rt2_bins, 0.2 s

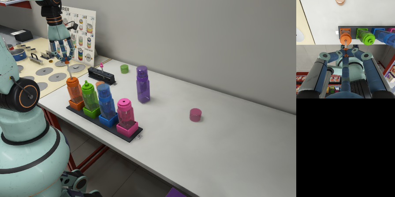R 228 118 278, -1 -1 -100, -35 -94 2, 5, tips 0 -9 146, 10 5 146, -10 5 146. Base. Camera -105 -773 671, 55 59 -59, 71 -70 -5

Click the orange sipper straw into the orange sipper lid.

0 128 128 102 128 128 128 255 128 128 128 128 128 128 128 128 128 128 128 128
